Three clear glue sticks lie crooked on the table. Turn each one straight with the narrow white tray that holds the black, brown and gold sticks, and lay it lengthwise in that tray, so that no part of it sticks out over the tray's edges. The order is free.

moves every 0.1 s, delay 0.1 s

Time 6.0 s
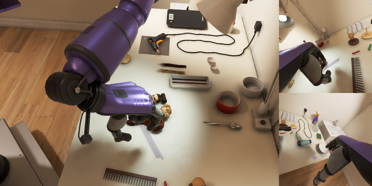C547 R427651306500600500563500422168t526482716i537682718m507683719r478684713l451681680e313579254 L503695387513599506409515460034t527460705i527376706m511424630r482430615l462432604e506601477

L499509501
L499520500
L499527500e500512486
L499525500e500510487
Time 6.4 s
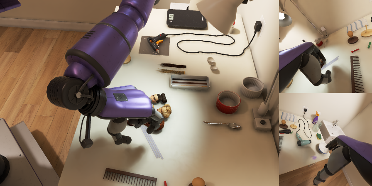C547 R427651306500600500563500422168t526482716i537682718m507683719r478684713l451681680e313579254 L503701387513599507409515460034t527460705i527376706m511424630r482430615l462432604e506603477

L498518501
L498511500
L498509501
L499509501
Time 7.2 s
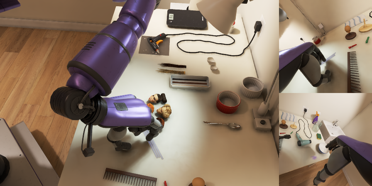C547 R427651306500600500563500422168t526482716i537682718m507683719r478684713l451681680e313579254 L503710387512599506409514460032t525458702i527376706m511424630r482430615l462432604e505607475

L500502503500500499500t502503503
L501497503498500503500t502504503
L502494503497500507500t502504503
L502495503496500509500t501502501
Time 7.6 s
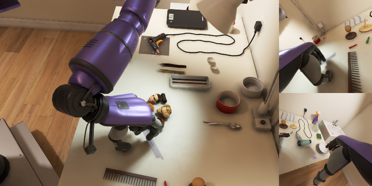C547 R427651306500600500563500422168t526482716i537682718m507683719r478684713l451681680e313579254 L503709387509600504409510460034t527460705i527376706m511424630r482430615l462432604e505607477

L502497502496500507500t499499500
L501502502498500504500
L500505501
L498504500
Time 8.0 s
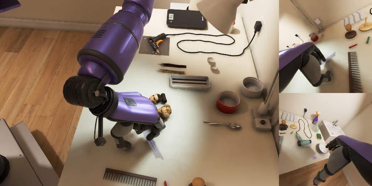C547 R427651306500600500563500422168t526482716i537682718m507683719r478684713l451681680e313579254 L503709387500600501408500460034t527460705i527377706m511424630r482430615l462432605e505605485

L496502500
L493502499i500498501e502500486
L489502497
L486501495
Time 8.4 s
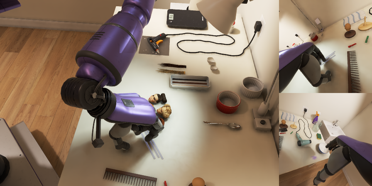C547 R427651306500600500563500422168t526482716i537682718m507683719r478684713l451681680e313579254 L501710386501600500408501460035t526460705i527375707m511424630r482430615l462432604e505605483

L486501495
L487501496
L489500497
L492500497
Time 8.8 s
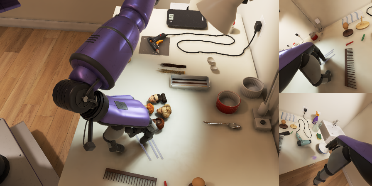C547 R427651306500600500563500422168t526482716i537682718m507683719r478684713l451681680e313579254 L496710385501600500408501460034t526459705i527375707m511424630r482430615l462432604e505606479

L494501498i499501501
hold
Li500503500
Li500504500
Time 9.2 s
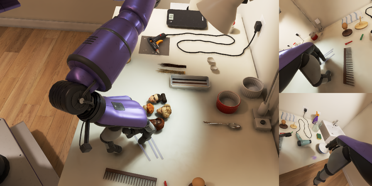C547 R427651306500600500563500422168t526482716i537682718m507683719r478684713l451681680e313579254 L495710384501600501408501460035t527460705i526373708m511424630r482430615l462432604e505606477

Li500505499
hold
Lt501498497i500503500
L498499501t503489490i500501500
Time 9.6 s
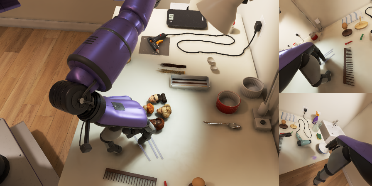C547 R427651306500600500563500422168t526482716i537682718m507683719r478684713l451681680e313579254 L495710384501600501408501460035t527460705i526375707m511424630r482430615l462432604e505606477

L500497501
L504497501499498501500t501492494
L509498500499496501500t500496498
L510499499500495500500t500498500
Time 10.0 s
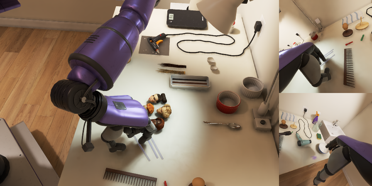C547 R427651306500600500563500422168t526482716i537682718m507683719r478684713l451681680e313579254 L496709384500600500409500458023t529449696i527375707m511424630r482430615l462432604e505606478

L510499499500494500500t499504505i500502499
L510499498500494500500t499507506i501505498m500500497r500500497l501499497
L511499499500495499500t500501499i502508491m500499500r501500500l501500500
L511498499500495499500t501493496i502511492m500500501r500500501
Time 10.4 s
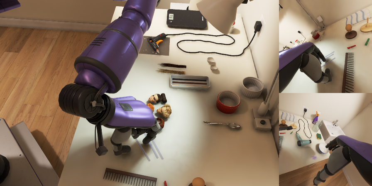C547 R427651306500600500563500422168t526482716i537682718m507683719r478684713l451681680e313579254 L501709383499600500413500450026t528454701i527378706m511424628r482430614l462432603e505606477

L510499499500495499500i502509494r500500502
L509499499500495500500i501508498e501499488
L508499499500496499500i501506499
L505498499500498499500i500506500
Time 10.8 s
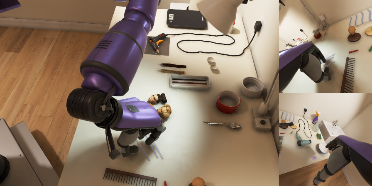C547 R427651306500600500563500422168t526482716i537682718m507683719r478684713l451681680e313579254 L506709382500600500418500443013t529446696i530390698m511424630r483430616l463432604e505606475

L501500500t500497500i500505500
L499504501t500495500i500505500
L499508502
L499508501t500497500
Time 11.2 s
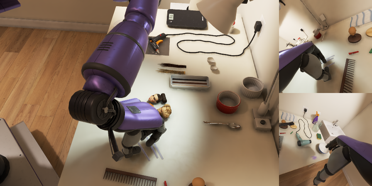C547 R427651306500600500563500422168t526482716i537682718m507683719r478684713l451681680e313579254 L506710382500600501418500443007t529442696i530395698m511424630r483430616l463432604e505606474

L500506501t500498500
Lt500501499i501503499m499499499r500500499l500499499
Lt500499498i501505498m499500496r500499496l500499496
L499500500t501498499i502505499m499501494r500500495l501499495
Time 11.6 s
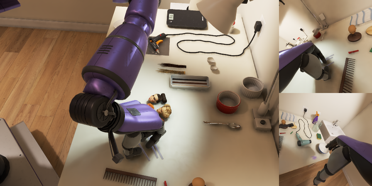C547 R427651306500600500563500422168t526482716i537682718m507683719r478684713l451681680e313579254 L507713382500600501418501443004t529441695i531397698m511424629r483430615l463432604e505607474

Lt501496499i502505498m499500494r500500495l502499496
Lt500496499i501504499m500500494r500500495l502499496
Lt500497501i500502502m500499506r500500505l500501505
hold
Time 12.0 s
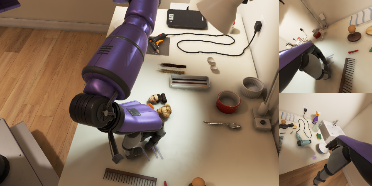C547 R427651306500600500563500422168t526482716i537682718m507683719r478684713l451681680e313579254 L507713382500600501418501443000t530437694i533403696m510424621r483429609l463430598e505607474

Lt500498502i500502502
Lt500496500i500505500
Lt500496500i500505500
Lt500495500
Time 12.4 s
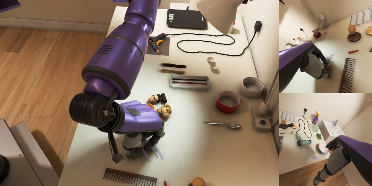C547 R427651306500600500563500422168t526482716i537682718m507683719r478684713l451681680e313579254 L507713382500600501418500443000t530434696i533406698m510424630r483429616l463432605e505607474

L499499501
Lt499500499i499501499
Lt500499498i500504498m501500497r500500497l501499497
Lt500496498i500506497m501501494r500500495l501499495
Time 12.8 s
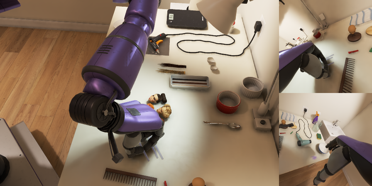C547 R427651306500600500563500422168t526482716i537682718m507683719r478684713l451681680e313579254 L506713382500600501418500443000t529432695i532407698m511424629r483429615l463432604e505607474

Lt501495498i501506497r500500495
Lm500500494r500500495l501499496
L500498500t501494498i501506497m500500494r500500495l501499496
L501493498m500500494r500499495l501499496
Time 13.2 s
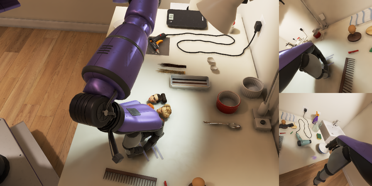C547 R427651306500600500563500422168t526482716i537682718m507683719r478684713l451681680e313579254 L507713382500600501418500443000t529433696i532408698m511424622r483429609l463430599e505607474

L502487497m500500495r499499495l501499496
L502481497m500500495r499499495l500499496
L501476499500501500500m500500495r499499495l500499496
L500465501499503500500m500499495r500499495l500499496e501486499
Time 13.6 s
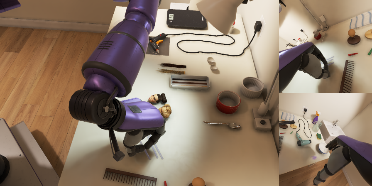C547 R427651306500600500563500422168t526482716i537682718m507683719r478684713l451681680e313579254 L508707381500600500418500443000t529432696i532408698m512424615r483429603l463429593e506606474

L502455504499506500500e501480507
L508454514498512501500m500498497r500498497l500499498
L513462526498517502500
L516479533497519502500e490486563
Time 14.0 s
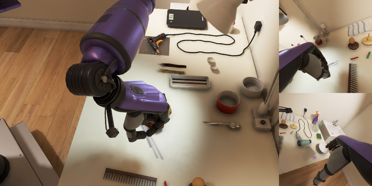C547 R427651306500600500563500422168t526482716i537682718m507683719r478684713l451681680e313579254 L510689384500600498411499455000t529432696i532408698m512422610r483427599l462428590e505598483

L517491533496519502500m499499499r499497499l500499499e485490565
L516497533496518501500
L517497533496518501500
L517500535495518501500
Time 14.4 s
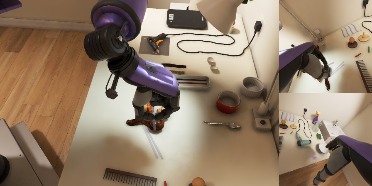C547 R427651306500600500563500422168t526482716i537682718m507683719r478684713l451681680e313579254 L517685397496600495402495483000t529432696i532408698m511421609r482425598l461426589e498593514

L518500535495518501500
L518499536495518501500
L519499537494519501500
L520499539494520501500
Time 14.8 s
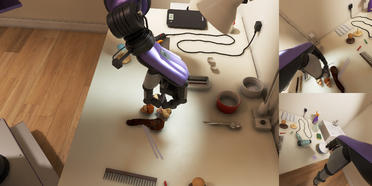C547 R427651306500600500563500423168t526482716i537682718m507683719r478684713l451681680e313579254 L524685411490599493401491513000t529432696i532408698m511421609r482424598l461426589e483594542

L520499540494520501500
L520499539493520501500
L519499536494518501500e478489520
L518498533495515500500e488483510
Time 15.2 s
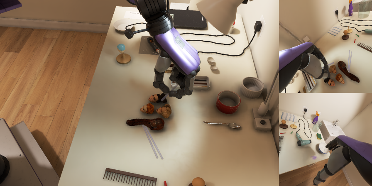C547 R427651306500600500563500422168t526482716i537682718m507683719r478684713l451681680e313579254 L532685428483598491413489549000t529432696i532408698m511421609r482424598l461426589e462592564

L517499531495514500500
L516500531496514500500
L517499531496514500500
L516499530496514501500
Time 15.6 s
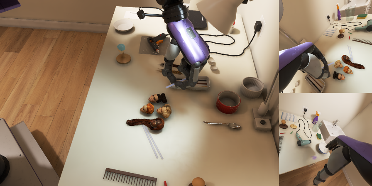C547 R427651306500600500563500422168t526482716i537682718m507683719r478684713l451681680e313579254 L538685438480598491426491567000t529432696i532408698m511421609r482424598l461426589e457589568

L516500529497515501500
L517501530497516502500
L517501531497516502500
L517504530498519503500
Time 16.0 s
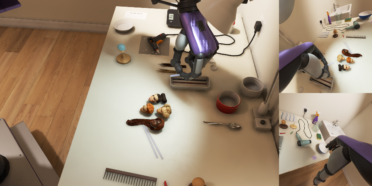C547 R427651306500600500563500422168t526482716i537682718m507683719r478684713l451681680e313579254 L545685451476597491445494584000t529432696i532408698m511421609r482424598l461426589e457590568

L516508529498522503500
L514514522499523504500
L510518515500522504500
L505518507502519503500
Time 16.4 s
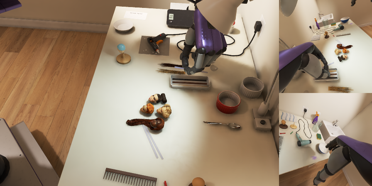C547 R427651306500600500563500422168t526482716i537682718m507683719r478684713l451681680e313579253 L551689461470595494476498597000t529432696i532408698m511421609r482424598l461426589e465593561

L501516502503514503500
L499510500503508502500
hold
hold
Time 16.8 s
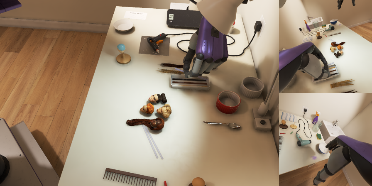C547 R427651306500600500563500422168t526482716i537682718m507683719r478684713l451681680e313579254 L551695463467594501495497600000t529432696i532408698m511421609r482424598l461426589e476594550

L499499501
L500500501501500499500
hold
L499502501
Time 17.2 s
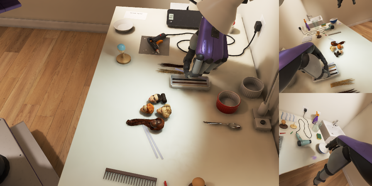C547 R427651306500600500563500422168t526482716i537682718m507683719r478684713l451681680e313579254 L552695463467594502494496600000t529432696i532408698m511421609r482424598l461426589e476594550

L499509500500499499500
L500517500500498499500
L500521500501497498500
L500520500
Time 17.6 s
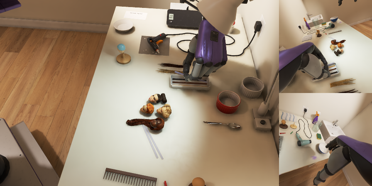C547 R427651306500600500563500422168t526482716i537682718m507683719r478684713l451681680e313579254 L552701463468595502492495600000t529432696i532408698m511421609r482424598l461426589e477595549

L499514501
L499510501t501496498i501504498
L499505501499499499500t500499500i500501500
Lt500502500i500498500
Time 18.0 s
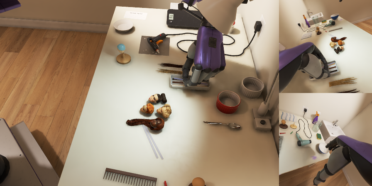C547 R427651306500600500563500422168t526482716i537682718m507683719r478684713l451681680e313579254 L552706462469595502491495599000t529432696i532408698m511421609r482424598l461426589e478595549

Lt500503500i500497500
Lt500505500i499495500
L499499501t500506500i499491500m500501503r500500505l500501503
Lt500503500m500502513r500501507l502505506
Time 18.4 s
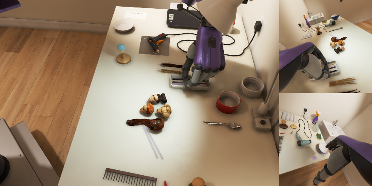C547 R427651306500600500563500422168t526482716i537682718m507683719r478684713l451681680e313579254 L552706462469595502490495599000t529436696i532404698m511421609r482424598l461426589e477595549

Lm500502509r501503507l501504510
Li499499500m500501513r501504511l500501505
Lm500500509l501503505
Li500501500m500500509r499502508l502502505
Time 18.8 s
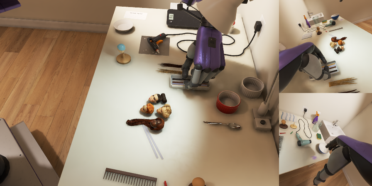C547 R427651306500600500563500422168t526482716i537682718m507683719r478684713l451681680e313579254 L552706462469595502490495599001t529438696i531397698m511424623r483429609l461430597e477595549

hold
Lm500500503
Lr500500501l500499502
Ll500499502
L499496501t500506500i499494500
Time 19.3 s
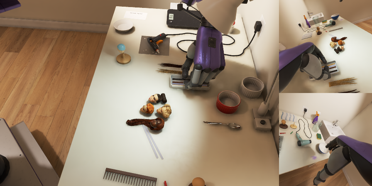C547 R427651306500600500563500422168t526482716i537682718m507683719r478684713l451681680e313579254 L552706462469595502491495599001t529438696i531398698m511425630r482430615l463432603e477595549

L499487501500498499500t500515501i498486499
L498476499500494499500t499518505i496480508
Re498506499 L493464494501487498500t496521510i497486507e485500517
L488462488501480497500t495514509i498493506
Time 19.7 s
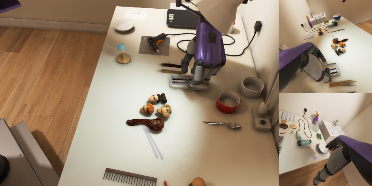C547 R427651306500600500563500422168t526482716i537682718m507683719r478684713l451681680e313579254 L552700462470595500484494599025t528454699i528381703m511424630r483430616l462432604e474594552

L483470478501477496500t498504504i499498502
L478481472501478496500
L477491469501481497500t500497499i500499501
L477497470500483497500t501500499
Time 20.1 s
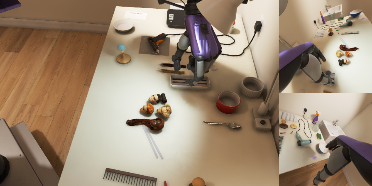C547 R427651306500600500563501422168t526482716i537682718m507683719r478684713l451681680e313579254 L545689452476597496452492587034t526461705i527376707m511424630r483430616l462432604e461592565

L478499471500485498500t501499499
L478499472500486498500t501500500
L479499472500486498500
L479500472501486498500e515503489
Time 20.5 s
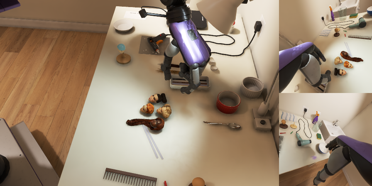C547 R427651306500600500563500422168t526482716i537682718m507683719r478684713l451681680e313579254 L537689439481598493431491572034t527460705i527376707m511424630r483430616l462432604e458588568

L479500472501486498500e520507484
L479500471501486498500e524512480
L477501470502486498500e529516476
L478500468503485498500e536517469
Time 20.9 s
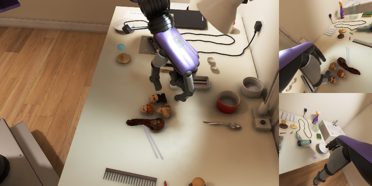C547 R427651306500600500563500422168t526481716i537682718m507683719r478684713l451681680e313580254 L527689425487599491414493550034t527460705i527376707m511424630r483430616l462432604e462591564

L477499466503483498500e546510457
L474502464504482499500e552507445
L475501462504482498500
L476502465505484499500
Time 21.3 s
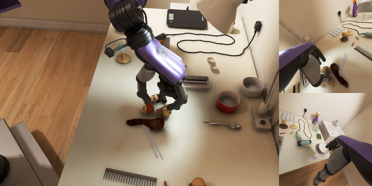C547 R427651306500600500563500422168t526481716i537682718m507683719r478684713l451681680e313579254 L520688412493599490404496526034t527460705i527376707m511424630r483430616l462432604e472593554

L477502467505485499500
L478504470505485500500e548503418
L479508471506484500500e544504415
L482510472506484500500
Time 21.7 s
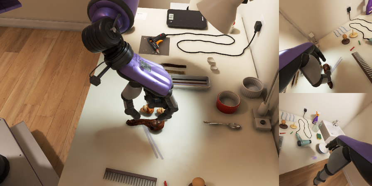C547 R427651306500600500563500422168t526481716i537682718m507683719r478684713l451681680e313579254 L511689398498600492400498499034t527460705i527376707m511424630r483430616l462432604e491596529

L482520476506484501500
L486530482506483500500
L491534490505486501500
L495530496504490501500
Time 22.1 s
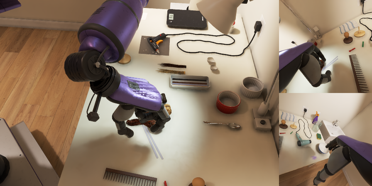C547 R427651306500600500563500422168t526481716i537682718m507683719r478684713l451681680e313579254 L505698389501600497404500473034t527460705i527376707m511424630r483430616l462432604e502600500

L498519500503495501500e504509470
L498508501e503501484
Le502499491
hold
